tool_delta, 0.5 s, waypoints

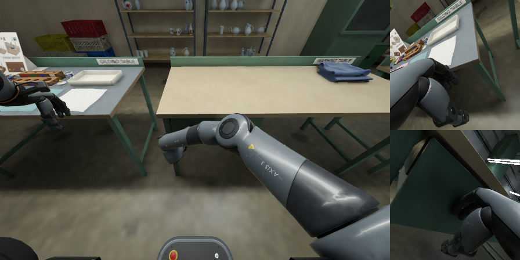R -31 580 527, 22 79 58, 41 -61 68, 54, tips 17 11 124, 27 82 125, 6 82 124, -16 82 121. L -469 296 350, -1 100 0, 44 1 -90, 54, tips 17 -11 124, 27 -82 125, 6 -82 125, -16 -82 121. Base. Head 0 45. Camera 1236, 0 71 71, 100 0 0

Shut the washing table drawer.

R503503503500500500501t500500500i500503499m500500500r500500500 L500500500500500500499t500500500i500500500m500499500r500500501 B500500500
